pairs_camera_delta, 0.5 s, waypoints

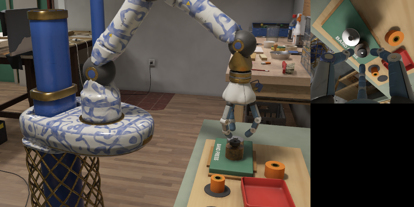R 237 80 1001, 1 95 30, 15 30 -94, 46, tips 0 -31 146, 27 16 147, -27 15 146. Base. Camera 502, 0 -95 -31

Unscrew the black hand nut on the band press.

position x=-3 y=+25 z=+6 rotation rx=+0.1 ry=-5.3 rz=-1.8 grip=+1 thumb thumb_x=+0 thumb_y=+0 thumb_z=+0 index index_x=+0 index_y=+0 index_z=+0 middle middle_x=-1 middle_y=+0 middle_z=+0 | base forward=+0 left=+0 turn_left=+0.0
